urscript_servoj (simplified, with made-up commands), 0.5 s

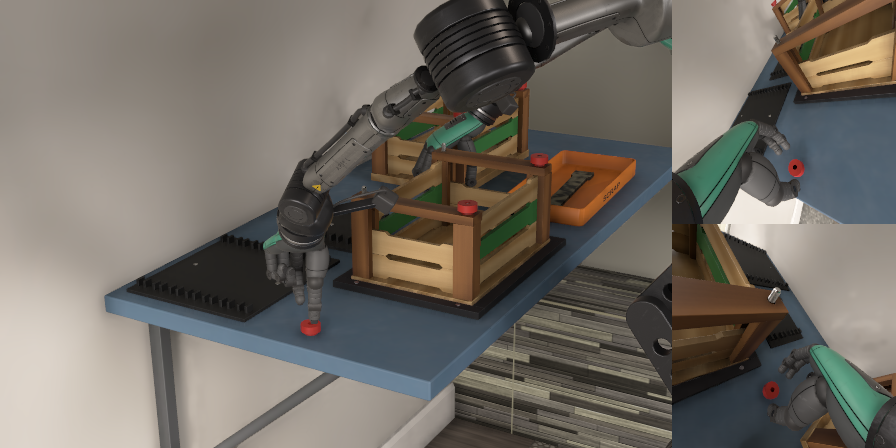R joints 70 46 -102 74 86 -23 -5, 553 -214 41, -1 0 -100, 82 57 -1, 47, tips 16 16 124, 24 78 125, 6 77 125, -10 40 66, -21 39 59. L joints 78 59 -115 79 131 -22 -60, 497 303 45, 0 0 -100, -69 73 -1, 45, tips 15 -17 124, 24 -77 125, 6 -77 125, -10 -40 66, -21 -39 59. Torso joints 353. Base. Camera -284 1435 667, 51 -79 -35, -84 -54 -3
right: servoj([1.2255, 0.8001, -1.7879, 1.2954, 1.5023, -0.3988, -0.0952])
right: rq_move(131)
right: set_thumb([0.016, 0.016, 0.124])
right: set_index([0.024, 0.078, 0.125])
right: set_middle([0.006, 0.077, 0.125])
right: set_ring([-0.010, 0.040, 0.066])
right: set_little([-0.021, 0.039, 0.059])
left: servoj([1.3564, 1.0287, -2.0146, 1.3752, 2.2925, -0.3917, -1.0439])
left: rq_move(134)
left: set_thumb([0.015, -0.017, 0.124])
left: set_index([0.024, -0.077, 0.125])
left: set_middle([0.006, -0.077, 0.125])
left: set_ring([-0.010, -0.040, 0.066])
left: set_little([-0.021, -0.039, 0.059])
set_torso([0.353])
set_base([0.000, 0.000, 0.0000])

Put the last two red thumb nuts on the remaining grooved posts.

right: servoj([1.2019, 0.7799, -1.7822, 1.2640, 1.5121, -0.3846, -0.1148])
right: rq_move(164)
right: set_thumb([0.015, 0.025, 0.124])
right: set_index([0.024, 0.069, 0.125])
right: set_middle([0.006, 0.069, 0.125])
right: set_little([-0.022, 0.039, 0.060])
left: servoj([1.3099, 1.0102, -1.9833, 1.3396, 2.3132, -0.3896, -1.0797])
left: rq_move(168)
left: set_thumb([0.015, -0.026, 0.124])
left: set_index([0.024, -0.068, 0.125])
left: set_middle([0.006, -0.069, 0.125])
left: set_ring([-0.010, -0.040, 0.065])
set_base([0.000, 0.000, 0.0001])
